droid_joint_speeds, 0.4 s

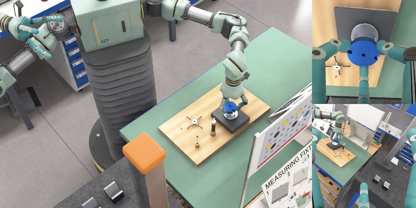R joints 52 59 42 142 -93 102 -79, 266 -255 483, 65 75 -7, 74 -65 -17, 142, tips 0 -82 147, 71 41 147, -71 41 147. L joints 78 51 -68 86 -143 126 42, 539 364 111, 0 0 -100, 58 82 0, 50, tips 0 32 146, 29 -17 146, -29 -17 147. Torso joints 398. Base. Camera 1440 -166 1370, -62 15 -77, 31 95 -7

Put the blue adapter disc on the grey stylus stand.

[0.00, 0.00, 0.00, 0.00, 0.00, 0.00, 0.00, 0.00, 0.000, 0.000, 0.000, 0.000, 0.000, 0.000, 0.000, 0.000, 0.000, -0.09, 0.01, 0.06, -0.01, -0.03, -0.04, 0.24, 0.75, 0.000, 0.000, 0.000, 0.000, 0.000, 0.000, 0.000, 0.000, 0.000, 0.000, 0.000, 0.000, 0.000]
